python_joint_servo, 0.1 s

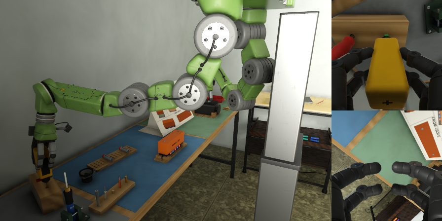R joints 40 -35 59 101 47 -130 47, 357 -433 216, 26 -22 -94, 72 -60 34, 14, tips 18 -15 131, 18 15 131, -18 14 130, -18 -15 130. L joints 20 23 44 33 27 -112 -7, 608 436 172, 8 20 -98, -93 37 1, 35, tips 20 25 146, 18 -26 146, -18 -24 145, -18 25 145. Torso joints 785. Base. Camera -148 871 599, 48 -82 -30, -87 -50 -2
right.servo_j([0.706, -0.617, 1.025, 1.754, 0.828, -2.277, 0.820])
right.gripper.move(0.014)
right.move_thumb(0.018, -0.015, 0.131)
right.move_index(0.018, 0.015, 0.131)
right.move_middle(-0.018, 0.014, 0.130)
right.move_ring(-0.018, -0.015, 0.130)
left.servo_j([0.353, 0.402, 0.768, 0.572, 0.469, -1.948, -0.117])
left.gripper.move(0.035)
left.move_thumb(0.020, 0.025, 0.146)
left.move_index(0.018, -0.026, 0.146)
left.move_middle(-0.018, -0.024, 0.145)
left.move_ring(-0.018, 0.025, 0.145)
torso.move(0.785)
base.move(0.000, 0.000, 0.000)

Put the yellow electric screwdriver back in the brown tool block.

right.servo_j([0.705, -0.615, 1.024, 1.752, 0.826, -2.276, 0.820])
right.move_thumb(0.018, -0.014, 0.131)
right.move_ring(-0.018, -0.014, 0.130)
left.servo_j([0.352, 0.405, 0.767, 0.570, 0.469, -1.951, -0.115])
left.gripper.move(0.020)
left.move_thumb(0.018, -0.010, 0.128)
left.move_index(0.018, 0.023, 0.117)
left.move_middle(-0.013, 0.022, 0.118)
left.move_ring(-0.018, -0.022, 0.118)
